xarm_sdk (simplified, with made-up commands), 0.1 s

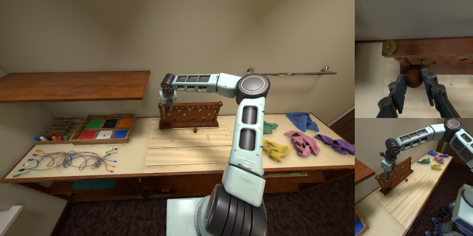R 650 177 272, 41 10 -91, 24 -97 0, 31. Base. Camera 1 131 814, 71 -3 -70, -4 -100 0
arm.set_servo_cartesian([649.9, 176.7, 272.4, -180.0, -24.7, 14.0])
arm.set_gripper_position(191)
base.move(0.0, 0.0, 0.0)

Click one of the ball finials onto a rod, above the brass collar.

arm.set_servo_cartesian([657.1, 204.4, 309.4, -180.1, -25.2, 14.6])
arm.set_gripper_position(122)
